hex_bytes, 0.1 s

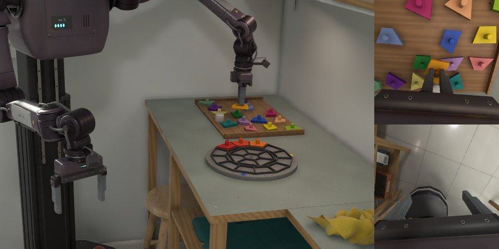R -251 654 1265, 0 100 0, -79 0 -62, 110. L 221 603 2018, 0 100 0, 13 0 -99, 11. Base. Camera 1465, 1 33 94, 100 -3 0

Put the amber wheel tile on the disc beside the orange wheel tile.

8008008008008008000007EB8F97FF7FF7FE611FEE800800800
